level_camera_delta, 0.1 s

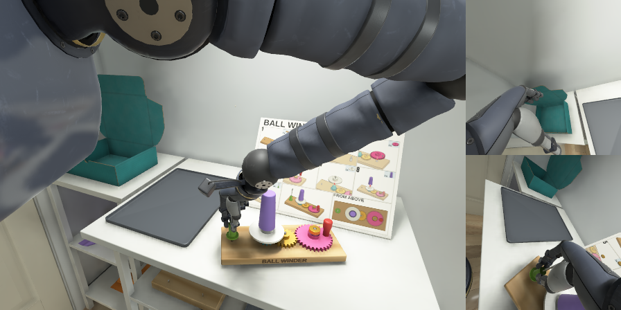R -4 395 503, 0 100 0, -42 0 91, 8, tips 14 35 124, 24 56 126, 6 61 125, -10 43 56, -22 42 51. L -323 -72 786, 0 100 0, 1 0 -100, 96, tips 15 12 123, 21 -106 124, 4 -106 125, -13 -107 122, -28 -104 102. Camera 476, 0 39 92, 100 0 0

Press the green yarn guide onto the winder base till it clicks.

R499507499500500500492t503517494i498491497m500492497r500500500l500500500 L500500500
